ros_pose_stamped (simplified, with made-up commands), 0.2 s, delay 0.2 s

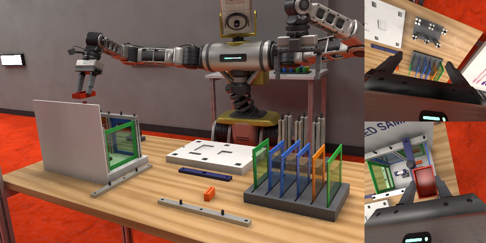R 504 -467 273, 42 -5 -90, -11 -99 0, 49. L 380 319 315, 0 0 -100, 0 100 0, 110. Base. Camera 1548 579 477, -84 -49 -24, -49 87 -7
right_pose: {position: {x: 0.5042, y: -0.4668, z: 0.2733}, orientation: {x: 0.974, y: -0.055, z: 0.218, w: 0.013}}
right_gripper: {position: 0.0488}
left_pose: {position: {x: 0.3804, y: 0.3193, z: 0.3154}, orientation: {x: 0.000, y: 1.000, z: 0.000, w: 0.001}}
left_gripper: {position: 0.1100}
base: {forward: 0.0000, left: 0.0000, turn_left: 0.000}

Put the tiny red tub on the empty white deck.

right_pose: {position: {x: 0.4758, y: -0.3973, z: 0.2665}, orientation: {x: 0.975, y: -0.051, z: 0.215, w: 0.010}}
right_gripper: {position: 0.0388}
left_pose: {position: {x: 0.3804, y: 0.3195, z: 0.3154}, orientation: {x: 0.000, y: 1.000, z: 0.000, w: 0.001}}
base: {forward: -0.0002, left: 0.0000, turn_left: 0.000}
